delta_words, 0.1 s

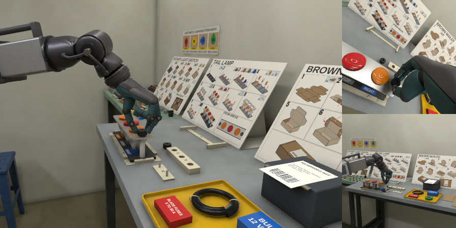R -70 192 646, 0 100 1, 96 0 27, 18, tips 14 31 121, 24 64 122, 7 64 123, -8 29 70, -16 30 61. Base. Camera 282, 1 23 97, 100 -3 0

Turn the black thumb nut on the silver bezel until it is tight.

R away 1 cw 26 close 15t503511497i499494499m499493498r500499496l501500499 B500500500
